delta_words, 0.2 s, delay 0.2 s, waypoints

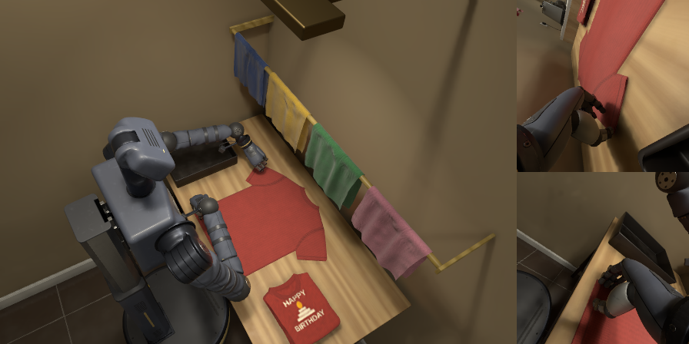R -196 1430 821, 0 100 0, -48 0 87, 31, tips 15 24 124, 21 70 125, 4 70 125, -12 70 122, -28 72 109. L 67 1429 1082, 37 90 21, -49 0 87, 18, tips 15 -24 124, 15 -70 126, 6 -43 75, -10 -40 66, -21 -39 60. Base. Camera 2248, 3 81 59, 100 -4 0

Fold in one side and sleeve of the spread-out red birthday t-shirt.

R down 2 cw 1 open 1t500499500i500501500m500500500r500501500l500500500 L down 5 tipnear 1 open 1t499501500i499500500m500500500r500500500l500500500 B500500500
